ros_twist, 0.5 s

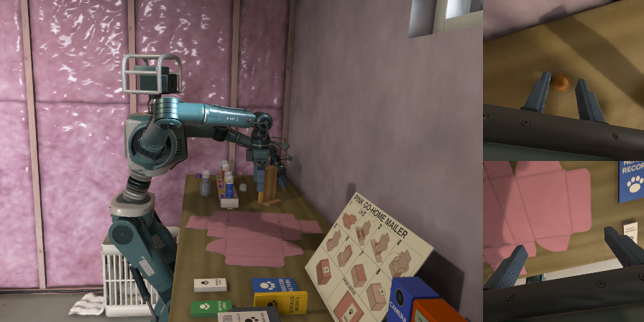R 434 -416 1081, 0 0 -100, 0 -100 0, 110. L 673 361 856, 38 -19 -91, -47 -88 -1, 37. Base. Camera 283 -1680 1424, 7 98 -21, 100 -6 4

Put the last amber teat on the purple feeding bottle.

right_twist: {linear: {x: 0.000, y: 0.000, z: 0.000}, angular: {x: 0.00, y: 0.00, z: 0.00}}
right_gripper: {position: 0.110}
left_twist: {linear: {x: 0.001, y: 0.000, z: -0.018}, angular: {x: -0.01, y: 0.01, z: 0.00}}
left_gripper: {position: 0.037}
cmd_vel: {linear: {x: 0.000, y: 0.000}, angular: {z: 0.000}}
